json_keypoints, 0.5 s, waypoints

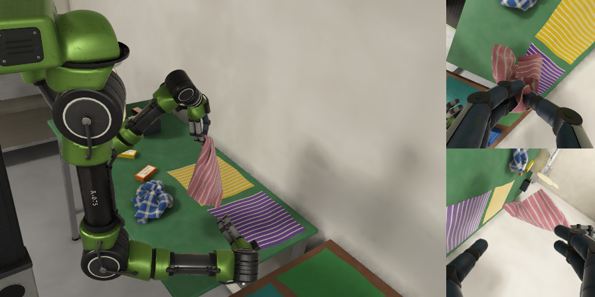R 498 -195 202, 35 93 -13, -55 31 78, 89, tips 0 -54 146, 12 53 147, -12 53 147. L 545 63 388, 18 -10 -98, 87 48 11, 0, tips 0 7 144, 12 -3 146, -12 -4 146. Base. Camera -145 -892 1071, 54 66 -52, 80 -59 9
{"right": {"points": [456.5, -306.3, 217.1, 528.2, -212.0, 159.1, 468.6, -177.8, 244.3], "thumb": [0.0, -53.8, 145.5], "index": [11.5, 52.8, 146.5], "middle": [-11.5, 52.8, 146.7]}, "left": {"points": [523.0, 75.1, 505.8, 553.8, 67.8, 389.6, 536.5, 58.1, 387.3], "thumb": [0.0, 6.9, 144.3], "index": [11.5, -2.7, 146.2], "middle": [-11.5, -4.1, 146.5]}, "base": [0.0, 0.0, 0.000]}

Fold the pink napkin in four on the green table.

{"right": {"points": [442.3, -288.1, 189.6, 519.1, -189.9, 146.9, 483.8, -178.2, 249.2], "thumb": [0.0, -53.8, 145.4], "index": [11.5, 53.3, 146.3], "middle": [-11.5, 52.6, 146.5]}, "left": {"points": [534.3, 78.5, 497.5, 564.8, 69.4, 381.4, 549.4, 56.7, 380.1], "thumb": [0.0, -19.7, 128.1], "index": [11.5, 18.1, 134.1], "middle": [-11.5, 18.1, 133.7]}, "base": [0.0, -0.1, 0.000]}
